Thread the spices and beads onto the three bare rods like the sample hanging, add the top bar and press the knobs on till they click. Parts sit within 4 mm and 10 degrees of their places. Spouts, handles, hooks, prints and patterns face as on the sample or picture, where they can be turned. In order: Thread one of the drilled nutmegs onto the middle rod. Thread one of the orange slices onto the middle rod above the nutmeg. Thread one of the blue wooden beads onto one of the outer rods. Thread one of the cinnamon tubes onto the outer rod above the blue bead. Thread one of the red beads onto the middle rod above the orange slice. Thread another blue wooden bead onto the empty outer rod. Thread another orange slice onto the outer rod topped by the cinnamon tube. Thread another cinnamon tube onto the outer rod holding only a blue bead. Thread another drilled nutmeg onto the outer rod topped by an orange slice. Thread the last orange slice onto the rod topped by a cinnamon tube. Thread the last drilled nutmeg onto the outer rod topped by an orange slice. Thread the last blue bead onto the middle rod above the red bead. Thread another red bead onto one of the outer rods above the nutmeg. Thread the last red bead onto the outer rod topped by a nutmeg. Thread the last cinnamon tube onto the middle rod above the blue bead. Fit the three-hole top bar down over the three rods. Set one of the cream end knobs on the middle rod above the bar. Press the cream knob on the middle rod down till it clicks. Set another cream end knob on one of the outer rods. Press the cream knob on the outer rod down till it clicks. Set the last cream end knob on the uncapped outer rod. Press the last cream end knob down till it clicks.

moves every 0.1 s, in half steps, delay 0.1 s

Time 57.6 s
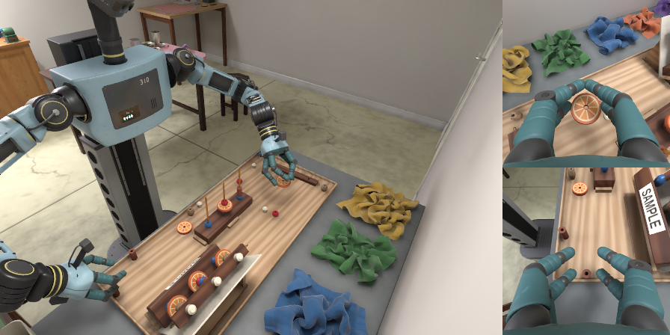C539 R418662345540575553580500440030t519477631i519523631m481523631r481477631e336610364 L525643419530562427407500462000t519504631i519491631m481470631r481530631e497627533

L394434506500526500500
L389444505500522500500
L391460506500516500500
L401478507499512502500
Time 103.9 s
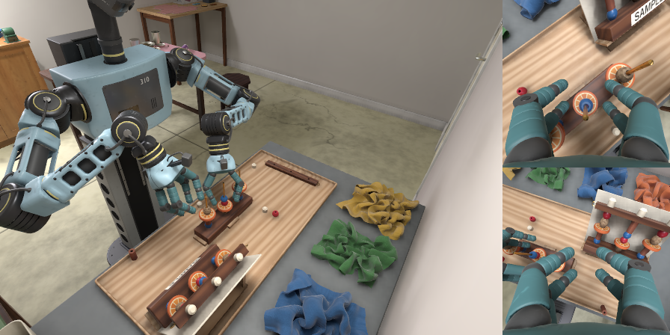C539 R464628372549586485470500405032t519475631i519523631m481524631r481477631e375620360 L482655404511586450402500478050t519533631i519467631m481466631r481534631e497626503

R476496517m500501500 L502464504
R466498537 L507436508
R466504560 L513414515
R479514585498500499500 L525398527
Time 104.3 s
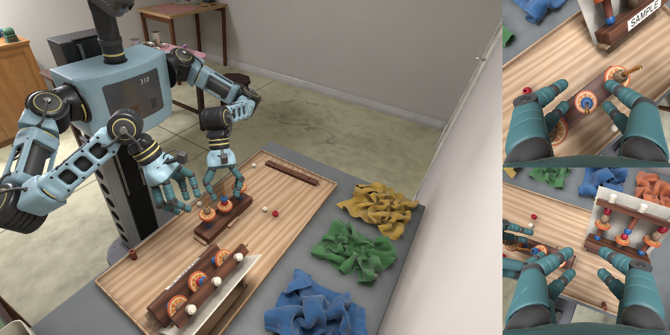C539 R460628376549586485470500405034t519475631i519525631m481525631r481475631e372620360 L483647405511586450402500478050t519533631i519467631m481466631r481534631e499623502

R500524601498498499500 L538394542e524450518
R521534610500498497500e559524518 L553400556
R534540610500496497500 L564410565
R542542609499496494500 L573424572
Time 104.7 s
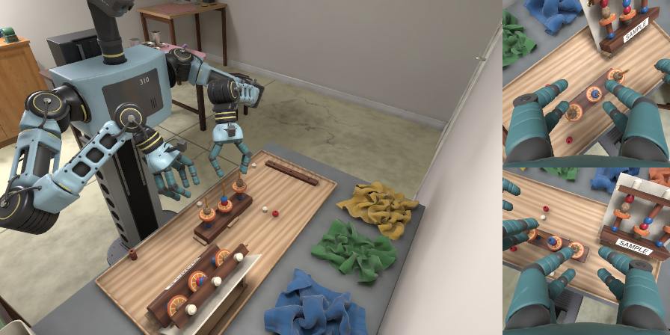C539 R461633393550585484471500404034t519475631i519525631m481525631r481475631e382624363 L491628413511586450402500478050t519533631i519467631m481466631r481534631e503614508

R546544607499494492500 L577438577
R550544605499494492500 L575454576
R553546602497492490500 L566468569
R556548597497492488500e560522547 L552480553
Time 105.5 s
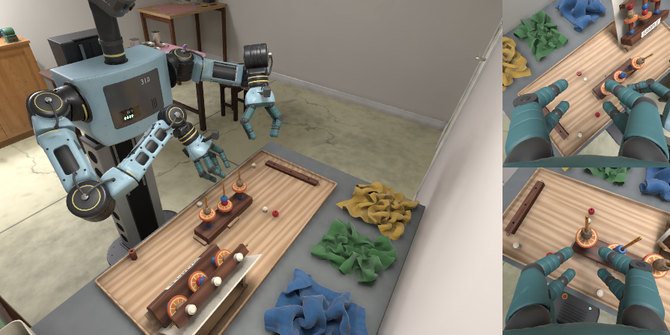C539 R481650431561578486479499402034t519475631i519525631m481525631r481475631e406634382 L511616433511586450402499478050t519533631i519467631m481466631r481534631e504610525

R557556583498488483500e532520553
R552554573498488483500
R542550560498490486500e510530549 L496498499
R528542542500494490500e498534542
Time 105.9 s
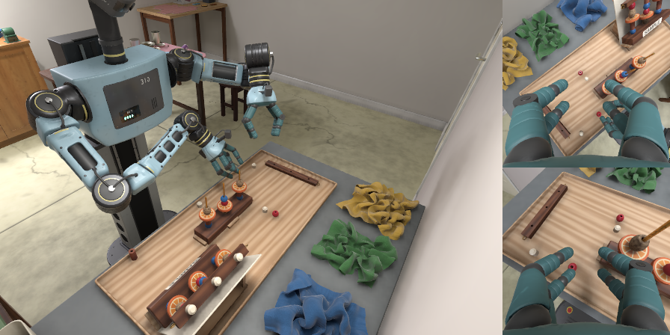C539 R491660446569571489485499401034t519475631i519525631m481525631r481475631e411638392 L512616433511586450402500478050t519533631i519467631m481466631r481534631e504610525

R518532526501496493500e494528528
R509520512
R503510502
hold
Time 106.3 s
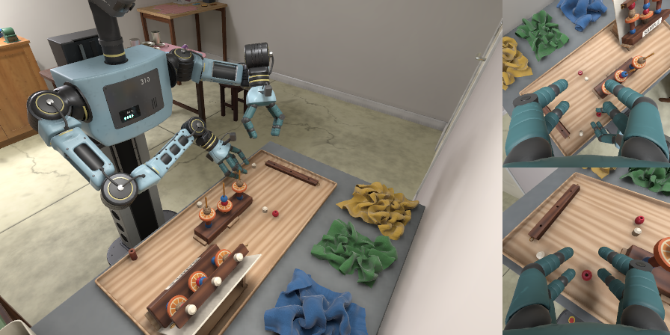C539 R495665451572568490487500401034t519475631i519525631m481525631r481475631e410641396 L512616433511586450402500478050t519533631i519467631m481466631r481534631e504610525

R497502498
hold
hold
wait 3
R497498498 L496498499
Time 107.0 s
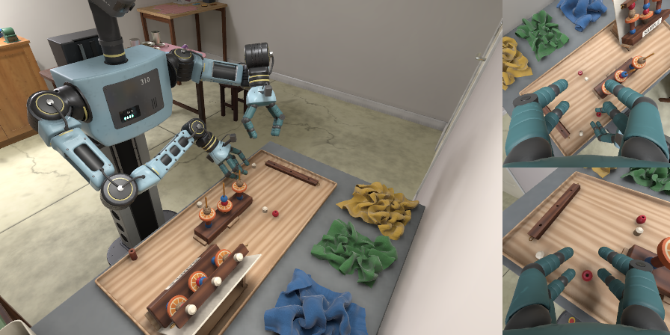C539 R495666451572568491487500401034t519475631i519525631m481525631r481475631e410642396 L512616433511586450402500478050t519533631i519467631m481466631r481534631e504610525

L494498498
R497500498
hold
hold
hold
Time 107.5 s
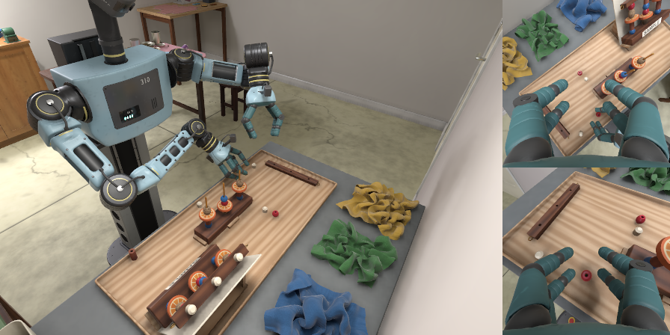C539 R495666450572568491487500401034t519475631i519525631m481525631r481475631e410642395 L511616433511586450402500478050t519533631i519467631m481466631r481534631e504610524

R498508499t500501500i500498500m500498500r500502500
R498520499t500505499i500492498m500492498r500508498
R498532499t500502499i500496499m500496499r500504499
R498536499t500506498i500491497m500490497r500510497e484518508
R497532500t500499501i500503501m500502501r500497501e481522511
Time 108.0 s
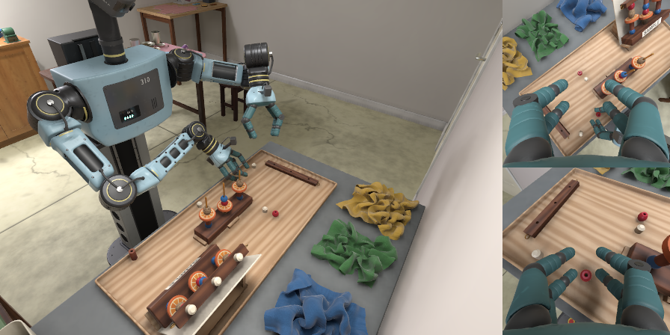C539 R495670450572568491487500401026t519478630i519520630m481520630r481480630e408644396 L511615433511586450402500478050t519533631i519467631m481466631r481534631e504610524

R497526500m500503501e481520511
R497518500e487514507
R497510500
hold
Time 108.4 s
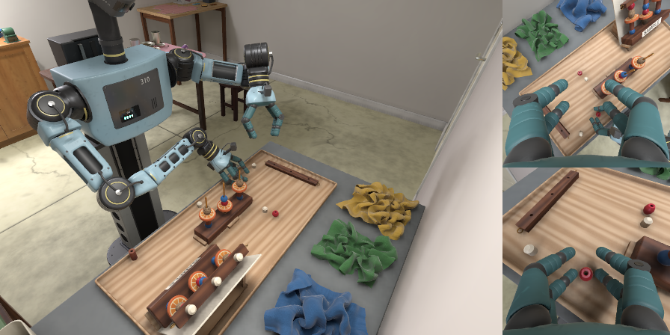C539 R495675450572568491487500401029t519477631i519522631m481522631r481478631e406646398 L511615433511586450402500478050t519533631i519467631m481466631r481534631e504610524

hold
Rt500506500i500495500m500496500r500505500 L501502493498498499500t500495500i500505500m500505500r500495500
L505506486497496498500
L510528475492490497500t500495500i500505500m500505500r500495500
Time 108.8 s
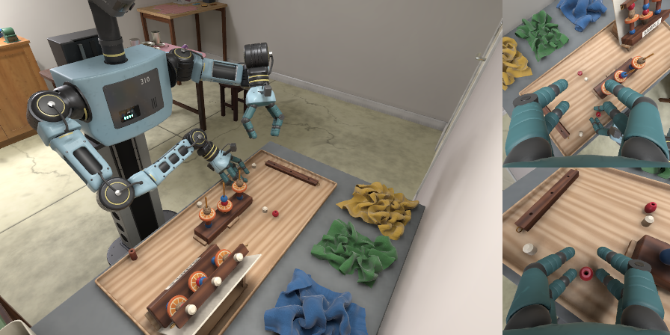C539 R495675450572568491487500401026t519479631i519521631m481521631r481478631e406647398 L512616432512585449403500477047t519531631i519468631m481467631r481532631e504610524

R497502498i500499500m500499500r500502500 L515552464488484496500t500495500i500505500m500505500r500495500
Rt500504499i500495499m500495499r500507498 L521580453484480495500i500504500m500505500r500495500
L525596448482478494500t500497499i500505499m500506499r500495499
Ri500495499m500495499 L526606447482476494500t500499500i500502500m500503500r500498500
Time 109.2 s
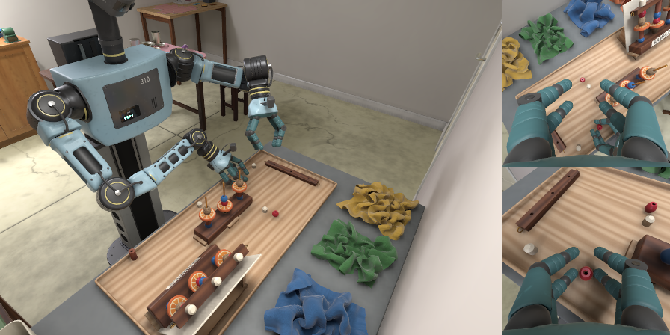C539 R495675451573568491487500401017t519484631i519517631m481517631r481479631e405647398 L515626425519581445405500468036t519526631i519474631m481473631r481527631e503617524

R497500498t500498501i500501501m500500501r500504500 L526610447483476492500t500496499i500505499m500505499r500495499e482550494
R492496497t500498501i500502501r500505500 L523612447483478492500t500500501i500500501m500500501r500500501
R482488496 L521612450485480491500m500499500
R465472490t500499500r500505499 L518604458486482492500
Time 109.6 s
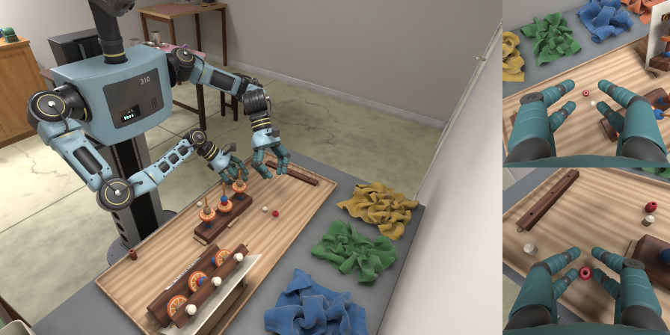C539 R494675450572569491487500401016t519484631i519516631m481518631r481481632e405647397 L521646415530574440411500454031t519524631i519476631m481476631r481524631e499626521

R448454479r500504499 L513594467488484493500t500501500i500499500m500499500r500501500
R440436456m500498499r500504499e471490447 L507574478492488494500
R439422435m500497499r500504499e465480435 L504554485494492495500
R446414420r500504499e464472429 L501532493
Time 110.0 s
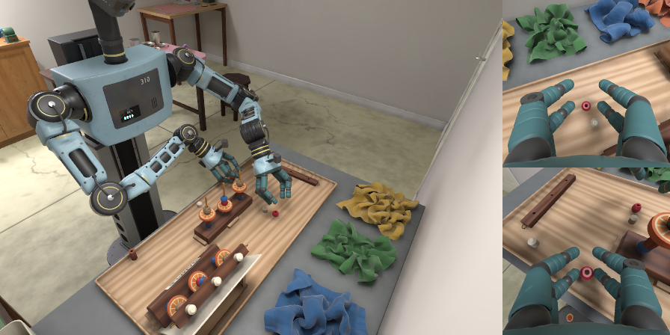C539 R486666445573568491488500401017t519483631i519516631m481519632r481483631e400645389 L524663410538569439416500447034t519525631i519475631m481475631r481525631e495634519

R455412412m500496499e460466431 L500518497
R464412406r500504499e460462434
R468414401m500495499e456458436
R473416398e454456439
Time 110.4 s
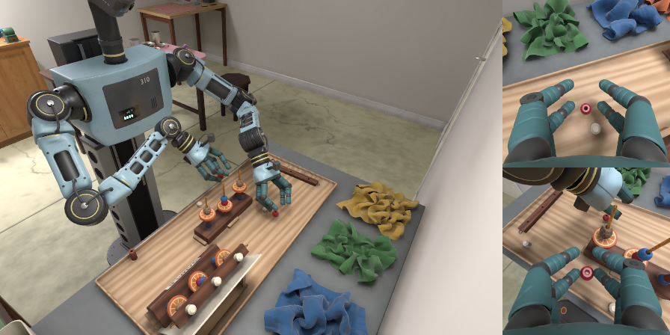C539 R478650429572568491488500401017t519483631i519516631m481519632r481483631e392639377 L524666409540568439416500446034t519525631i519475631m481475631r481525631e494635519

R475420395m500495498e450452441
R481422391m500494498
R482430390
R484446397
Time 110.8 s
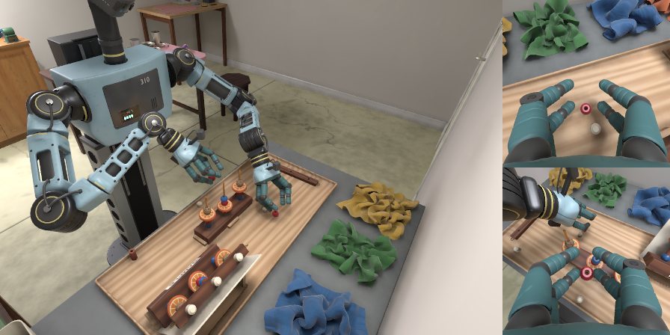C539 R474636409572568491488500401017t519483631i519516631m481518631r481483632e382630366 L524666409540568439416500446034t519525631i519475631m481475631r481525631e494635519

R489468410m500494498
R492494435r500505498
R495514458
R498520480m500493498
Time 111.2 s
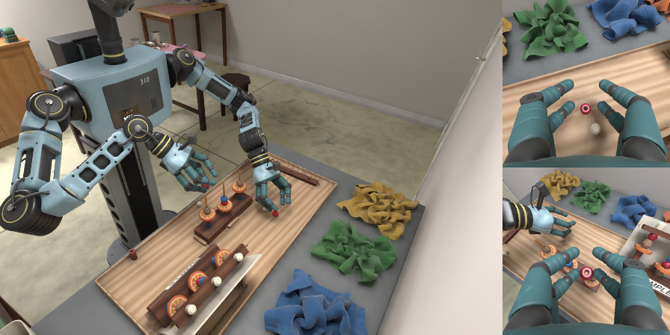C539 R472631394572568491488500401017t519483631i519516631m481518631r481483631e373627363 L524666409540568439416500446034t519525631i519475631m481475631r481525631e494635519

R498514493
hold
R499502502
Rr500506498
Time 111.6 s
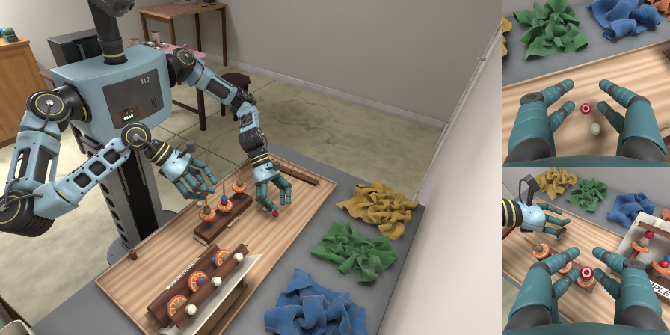C539 R472634392572568491487500401017t519483631i519516631m481517631r481483631e372628363 L524666409540568439416500446034t519525631i519475631m481475631r481525631e494635519

hold
Rm500493498
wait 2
R499498504
Rm500492497r500507498 L500498503
hold
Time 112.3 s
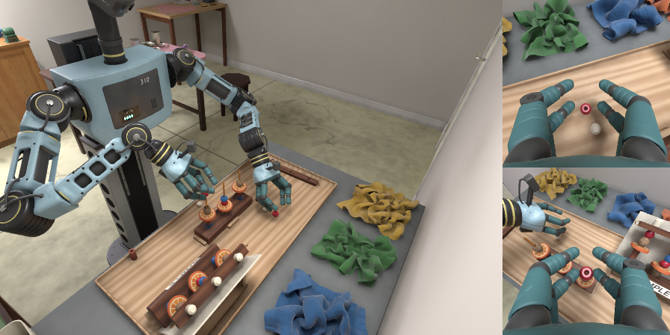C539 R472634392572568491487500401017t519483631i519516631m481517631r481483631e372628363 L524666409540568439416500446034t519525631i519475631m481475631r481525631e494635519

hold
hold
R499502502 L499510502t500499500i500501500m500501500r500499500
R500506500r500508498 L498522503t500496499i500506499m500506499r500494499
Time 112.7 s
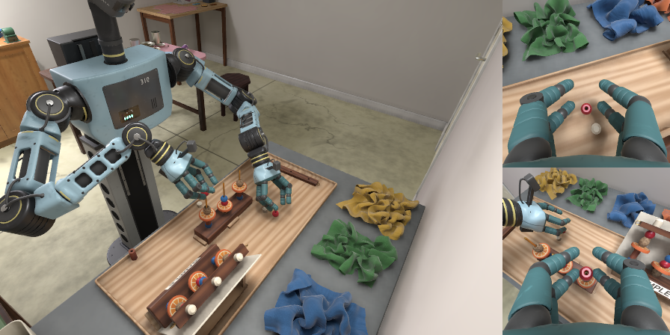C539 R473634392572568491487500401017t519483631i519516631m481517631r481482631e372628363 L525666409540568439416500446034t519525631i519475631m481475631r481525631e494635519

R500510500 L498532503t500499500i500501500m500501500r500499500e497506500
R499516502 L499536502t500496499i500505499m500505499r500495499e496506499
R497522500r500508497 L500534503t500500501i500499500m500499500r500501500
R497526500 L499526502
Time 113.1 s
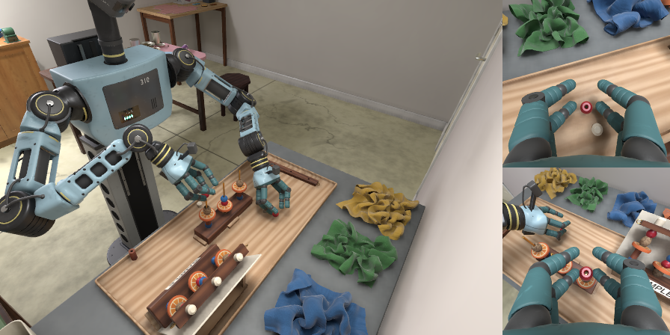C539 R473636392572568491487500401017t519483631i519516631m481517631r481482632e371629364 L525672409540568439416500446028t519522631i519478631m481478631r481522631e493636519

R497528500r500509497 L499518502t500501500
R499528502 L497510500
R499528502
R499526502
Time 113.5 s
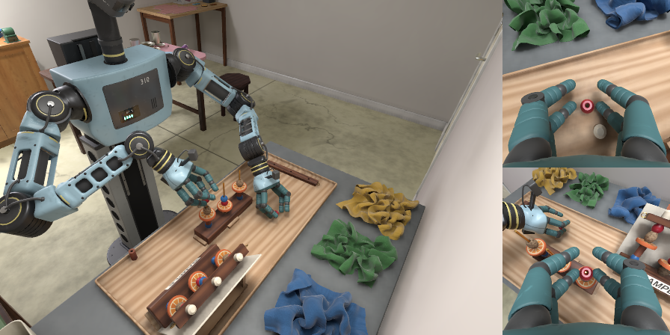C539 R473642392572568491487500401017t519483631i519516631m481517631r481483631e369631364 L525675409540568439416500446029t519523631i519477631m481477631r481523631e493637519

R499522502m500492498r500509497
R499516502e496500499 L499500502m500500501
Lr500501501
hold
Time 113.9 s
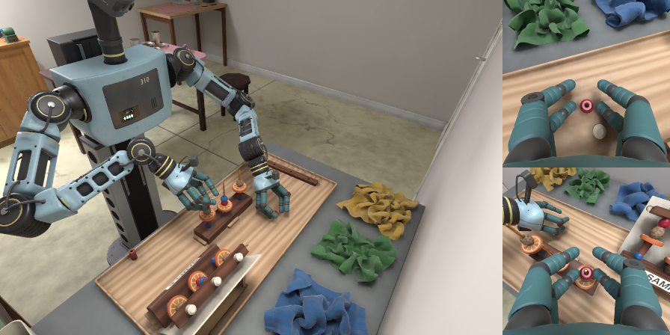C539 R473646392572568491487500401017t519483631i519516631m481517631r481483631e368631365 L525675409540568439416500446029t519523631i519477631m481477631r481523631e493637519

Rr500509497
Rr500510497
Rm500491497
Rt500494500i500506500m500497498r500504498 Lt500496500i500504500m500506500r500495500
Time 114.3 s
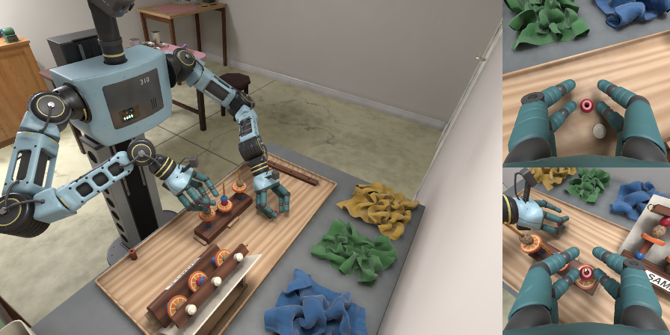C539 R473646392572568491487500401017t519483631i519516631m481517631r481483631e368631364 L525675409540568439416500446029t519523631i519477631m481477631r481523631e493637519

Ri500507500m500499498r500502498 L498502499
Ri500506500m500500498r500501498 Lr500494500
R499496502m500501498r500500498 L497502498t500496500i500504500
R497492500r500499499 Li500504499m500508497r500495498
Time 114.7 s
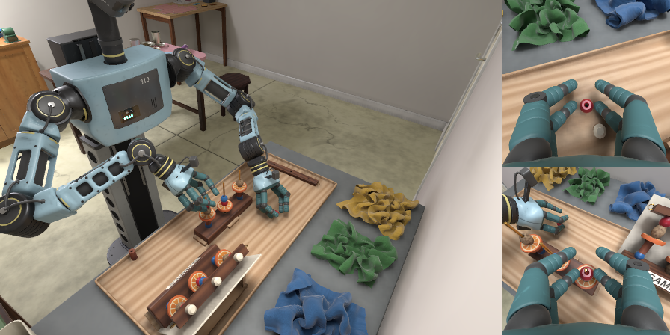C539 R473646392572568491487500401029t519478631i519522631m481518630r481482630e368631364 L525675409540568439416500446022t519519631i519481631m481478632r481519631e493637519

R496484499500502500500m500502499r500498499 Lt500497499i500504499r500495498
R489476494500504503500m500503501r500496501 Lt500498499i500504499m500509497r500495498
R470468487501510508500m500504502r500495502 Lm500508498
R447468477502516514500 L497498500r500496499
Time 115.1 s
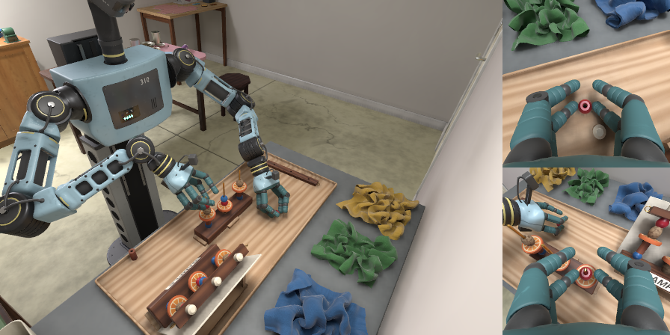C539 R471642391572569490486500401030t519477631i519523631m481520630r481480630e368629364 L525675409540568439416500446015t519516630i519485630m481480631r481516630e493637519

R423478465504522521500 L497488500
R409492457506528525500 L497472500
R402508454509530527500e439460488 L493442502
R399520454509530527500 L488418506500504500500
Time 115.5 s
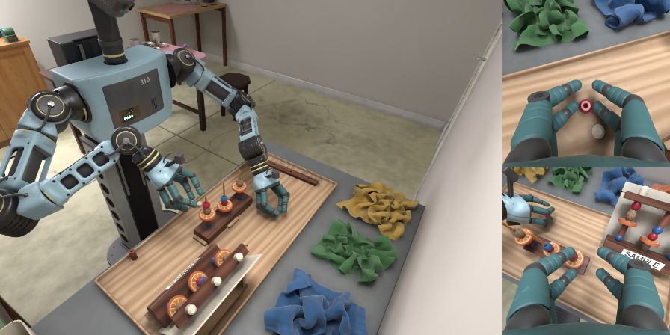C539 R458640385560578482472500404030t519477631i519523631m481523631r481477631e360623361 L524672409540568439416500446013t519515630i519486630m481482631r481517631e494636519

R399530454510530526500 L480396510500506500500e522464507
R399538454510530526500 L469386514500510500500m500506499e524460508
R402550454513530525500 L454384520500514500500e523460513
R405558456513528525500 L440390525500516500500e519464512
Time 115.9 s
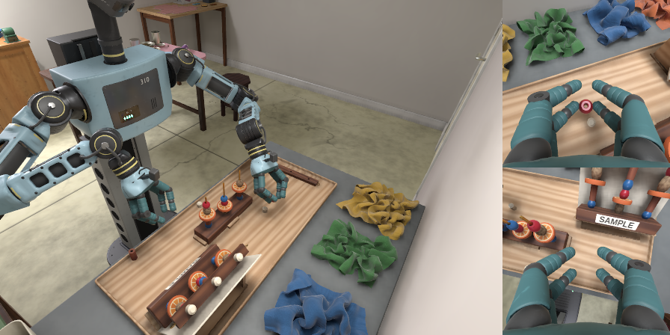C539 R439646376543587478454501411030t519477631i519523631m481523631r481477631e344614361 L520654411537568437414500449013t519515630i519486630m481482631r481517631e498629521

R418566462511524521500 L427400532500516500500e516468515
R435568470508520516500 L417412535500516500500e513472513
R456560481505514509500 L413434536502514501500
R475546490504508505500 L417456535502510501500
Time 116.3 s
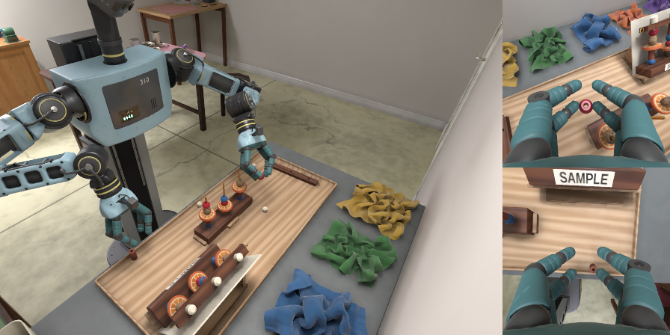C539 R425658369529593479442500419030t519477631i519523631m481523631r481477631e334604364 L506636416531568433409501458013t519515630i519486630m481482631r481517631e500624524

R487530497 L434484530
R496518499 L453504522
L473512512
L488510506
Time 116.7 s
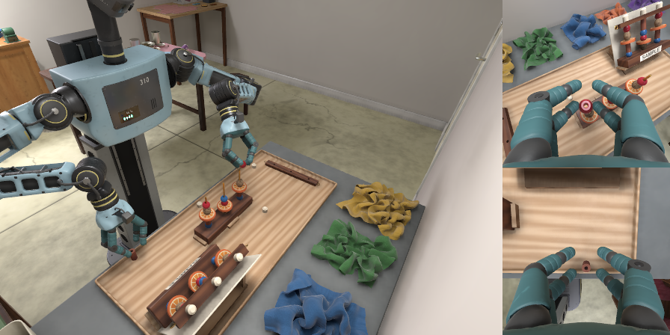C539 R423664368528594480440500420030t519477631i519523631m481523631r481477631e333604364 L495633420529568433408500461013t519515630i519486630m481482631r481517631e500625525

L496506502
hold
hold
hold
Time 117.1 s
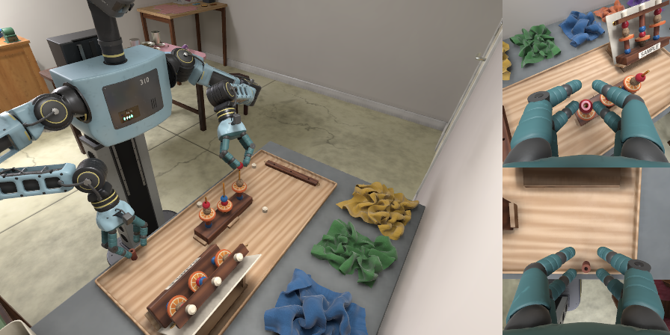C539 R423664368528594480440500420030t519477631i519523631m481523631r481477631e333604364 L494634421529568433408500461013t519515630i519486630m481482631r481517631e499625525

R498510503t500503499i500496499m500497499r500504499 L499502502
R498522503t500504499i500494499m500494499r500506499 L498506499
R499532502t500502499i500497499m500497499r500503499 L498510499
R502534501t500503499i500496499m500496499r500504499 L498514499
R500532503t500500501i500501501m500501501r500499501 L499520502
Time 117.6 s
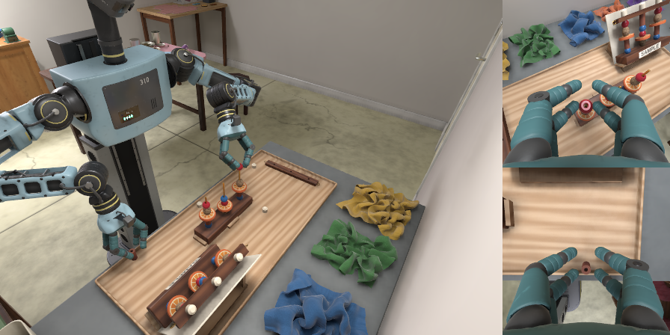C539 R423669368528594480440500420022t519480630i519519630m481519630r481481630e333606364 L494636420528568433408500461013t519515630i519486630m481482631r481517631e499626525

R499526502i500501501 L499526504
R498518503r500498501 L499528504
R498512503 L499528502
L499530502
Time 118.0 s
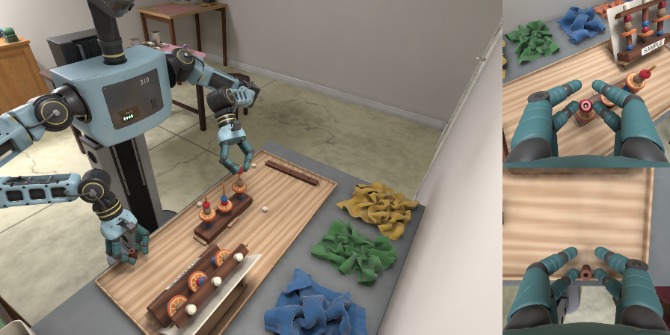C539 R423673368528594480440500420023t519480631i519520631m481520631r481480631e334608364 L494640420528568433408500461013t519515630i519486630m481482631r481517631e498628527

L499528502
L499522504
L500514503
L499506502
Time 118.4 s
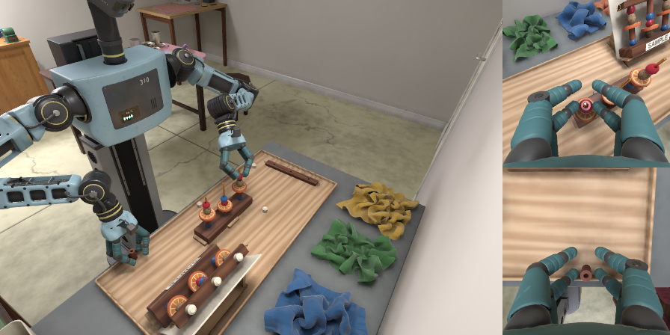C539 R423673368528594480440500420024t519480631i519520631m481520631r481480631e334608364 L494645420529568433408500461013t519515630i519486630m481482631r481517631e497630528

L499502502
hold
hold
R502498501t500506500i500495500m500494500r500505500 Lt500501500i500499500m500505498r500496499
R502498501500502500500 Lt500505501i500494501m500500499r500501500
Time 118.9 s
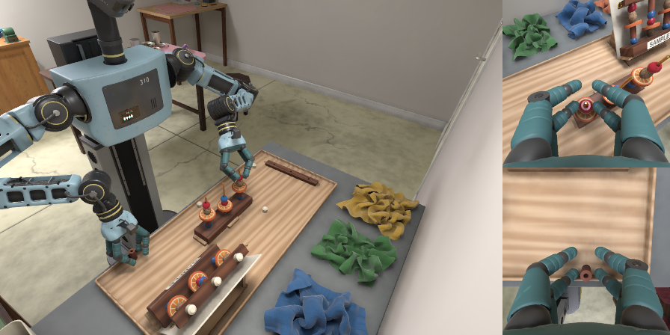C539 R423673368528594480440500420019t519483631i519518631m481518631r481482631e334608364 L494646420529568433408500461014t519516630i519486630m481482631r481517631e497630528

Ri500495500r500505500 L499498502t500509501i500489501m500494499r500507500
Rt500503499i500496499m500496499r500504499 L498494503t500510501i500488501m500492500r500509500
Rt500504498i500494498m500494498r500506498 L496490512m500492500r500508500
Rt500501500i500499500m500498500r500503500 L493486525e504484521
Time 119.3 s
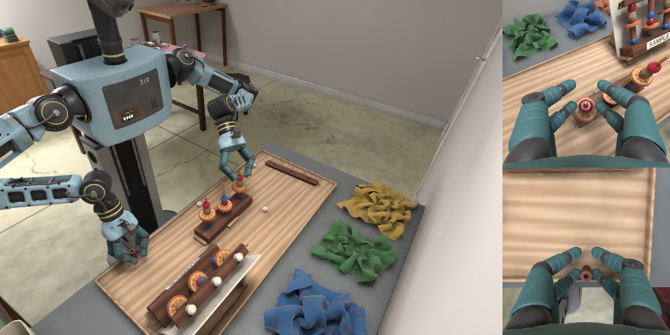C539 R423673368527594479439500421010t519487631i519514631m481515631r481485631e334608364 L494645421528568433408500461034t519525631i519475631m481476631r481525631e497630528

Rm500498500 L496480550503498502500m500498500r500502500
R499496502500498500500t500498501m500498500 L503476571509492505500
R500488503m500497499r500503499 L521482584518486509500
R505474504m500496499 L541492588526480512500
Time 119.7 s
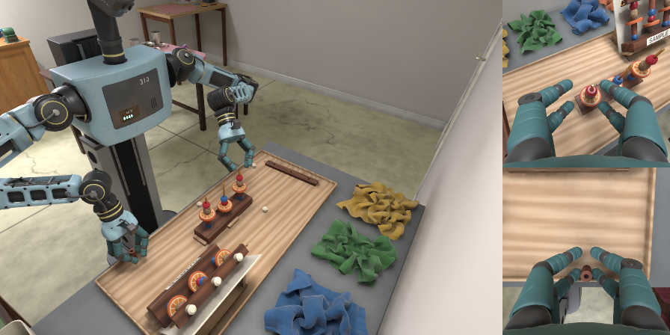C539 R423673368527594480440500420011t519487631i519513631m481515632r481485632e334608364 L495642432529572438410500457037t519526631i519473631m481473631r481527631e497624537

R519452512499498502500r500504499 L557504580531478516500
R534434521499494502500 L566514572532476517500
R553422533500492500500m500496499r500504499 L573522562531476519500
R568418543500490500500 L578528556531476519500
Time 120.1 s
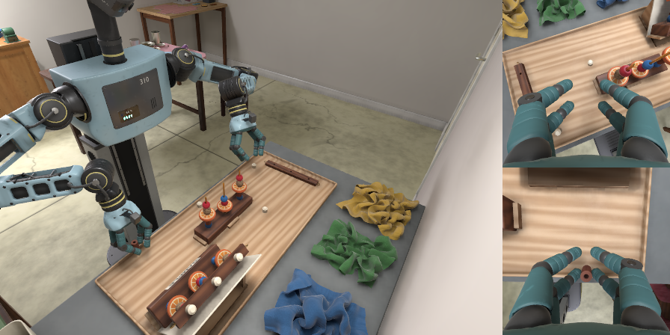C539 R429662371528594480442500418011t519486631i519514631m481515632r481485632e339613363 L506644446528586457417500445037t519526631i519473631m481473631r481527631e498619542

R579420549500488500500m500495498 L579534551530476521500
R583424552500486500500r500505498e635554489 L580536547527474521500e507492488
R587428555500486500500e642532494 L581540543527474521500e509494482
R588430556500486500500m500495498e639502497 L581542540526476522500
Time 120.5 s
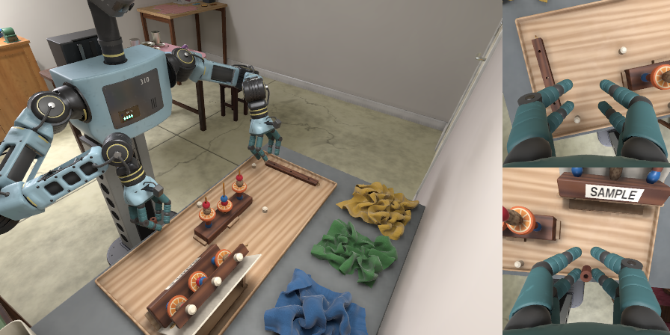C539 R444648380529594483449500414011t519486631i519514631m481515631r481485632e363624361 L521651455521595477427499432037t519526631i519473631m481473631r481527631e499618541

R590432557498486499500e628472495 L581546540526476522500
R590436557498484499500m500494498r500505498e619438496 L580550537523476523500
R591440558501484498500r500506498e610436505 L574552532521478522500
R591444558501486498500e605436515 L563550526518482519500
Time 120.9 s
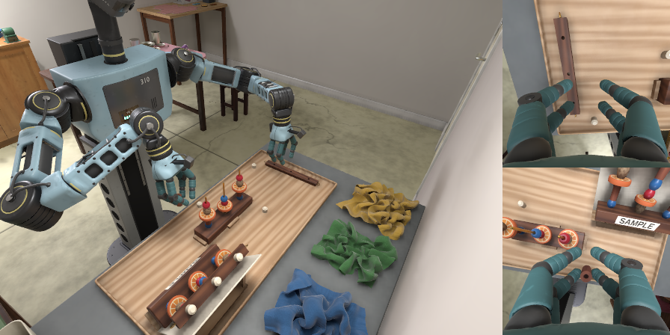C539 R461636391530594485457499410011t519486631i519514631m481515631r481485631e386616361 L536661462507600493437499422037t519526631i519473631m481473631r481527631e500619534

R595452561501484498500m500494498e597444525 L546544518513486513500
R596460559500484497500e594450535 L530536513507490508500
R587476555500486497500m500493498r500507497 L515524507
R574492548502488497500 L505512504502498501500
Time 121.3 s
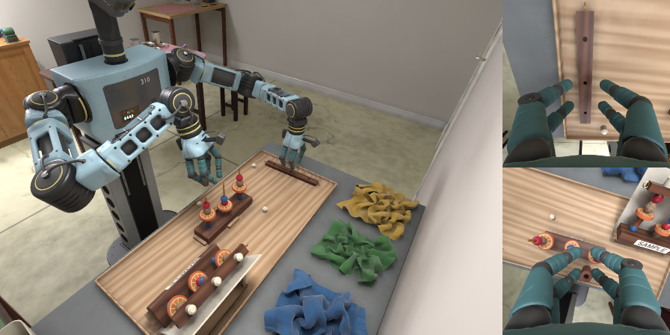C539 R478629402531594488466499406011t519486631i519514631m481515631r481485631e404606367 L543668465500600499443499418037t519526631i519473631m481473631r481527631e501620529

R551510532502492497500 L500504500501500498500
R529522518502494497500
R512524507
R502516501
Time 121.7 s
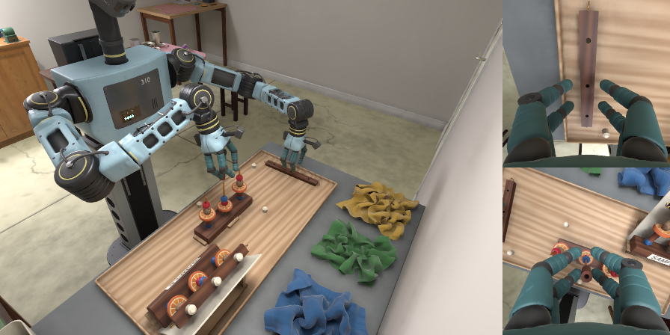C539 R486631406532594490470500405011t519486631i519514631m481515631r481486631e409607371 L543669465500600500443500418037t519526631i519473631m481473631r481527631e501620529

R498508499m500492497r500507498
hold
hold
Rm500492497
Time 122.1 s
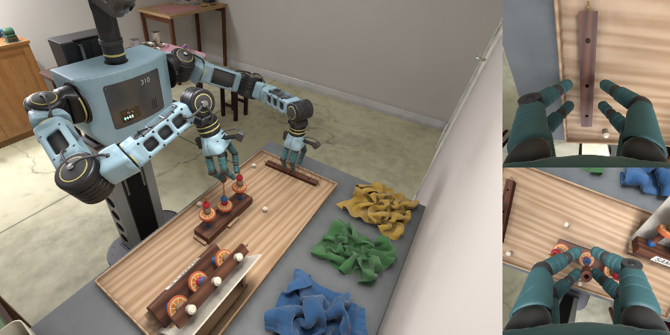C539 R486632406532594490470500405011t519486631i519514631m481514631r481485631e409608371 L543669465500600500443500418037t519526631i519473631m481473631r481527631e501620529

Rr500508497
Rm500491497
hold
Rr500509497 L496498499
R496498499
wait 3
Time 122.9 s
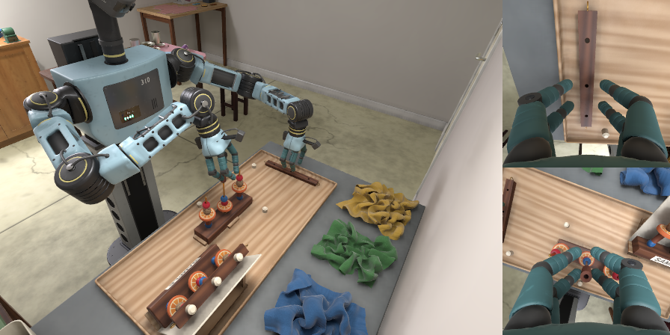C539 R486632406533594490470500405011t519486631i519514631m481514631r481485631e409608371 L543669465500600500443500418037t519526631i519473631m481473631r481527631e501620529

R498502499r500510497 L496508499r500499500
R498506499m500491497 L497520498t500497499i500505499m500505499r500494499
R496512499 L497532498t500498500i500502500m500502500r500498500
R496516499 L497536500t500497499i500505499m500505499r500495499
R497526500m500490497 L497532500t500501500i500499500m500499500r500501500
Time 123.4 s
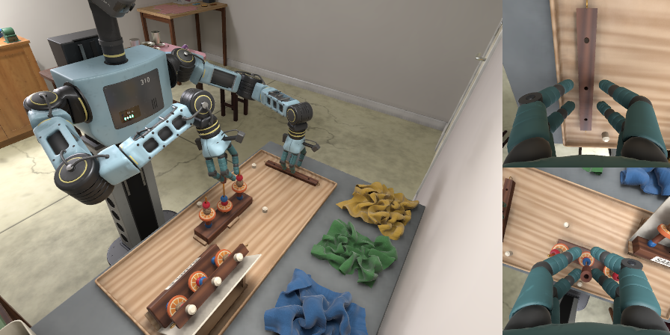C539 R486634406532594490470500405011t519486631i519514631m481514631r481486631e408609371 L543673465500600500443500418032t519524630i519476630m481476631r481524631e500622529

R497536500 L497526500t500500501i500499501m500499501
R497544500 L497516500t500501501
R496546499r500510496 L496510499
R497544498
